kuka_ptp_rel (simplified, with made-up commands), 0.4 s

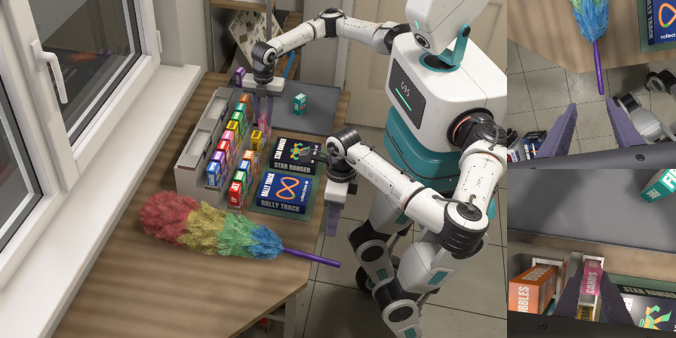R joints 58 67 -61 102 -102 92 -31, 438 -377 77, 0 0 -100, -89 45 0, 29. L joints 99 54 -89 117 99 -95 37, 397 222 197, 0 0 -100, -45 -89 0, 50. Torso joints 352. Base. Camera 784 1121 1255, -15 -72 -67, -98 21 -1

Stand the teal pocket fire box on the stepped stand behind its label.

R: PTP_REL {A1 1.09, A2 0.18, A3 0.56, A4 0.40, A5 0.78, A6 1.48, A7 0.16}
R: GRIP(38.1)
